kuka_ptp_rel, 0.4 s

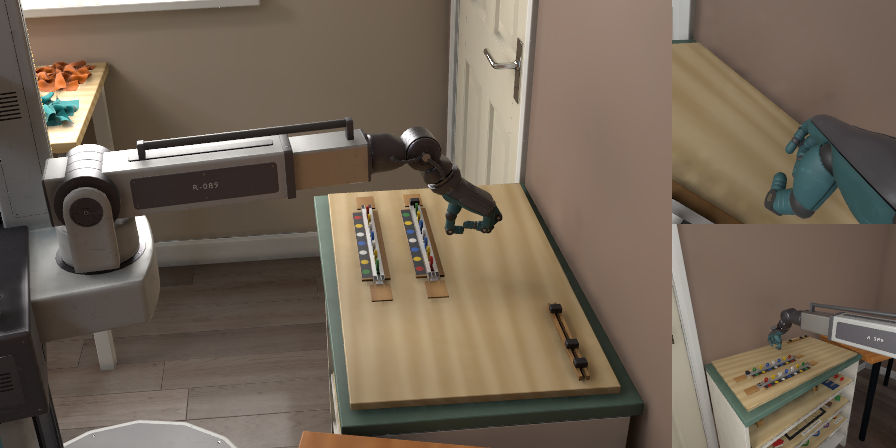R joints 7 91 119 -5 -55 9, 753 -79 849, -1 2 -100, 97 -25 -2, 13, tips 17 25 104, 17 71 105, 6 36 87, -8 31 78, -18 32 70. Torso joints 543. Base. Camera 72 -1527 1793, 23 84 -50, 96 -29 -3

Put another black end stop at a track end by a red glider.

PTP_REL {A1 8.87, A2 -0.20, A3 43.7, A4 6.72, A5 0.82, A6 -11.60}
GRIP(13.6)
